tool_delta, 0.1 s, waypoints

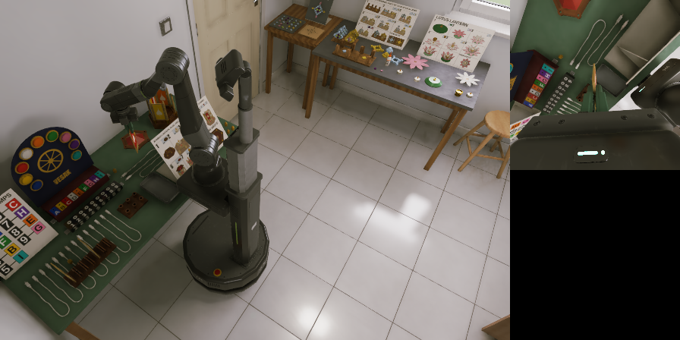R -578 1141 1146, 0 100 -1, 99 0 16, 3. Base. Camera 1469, 1 78 62, 100 -1 0

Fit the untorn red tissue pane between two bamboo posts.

R613550493500501524497 B500501500
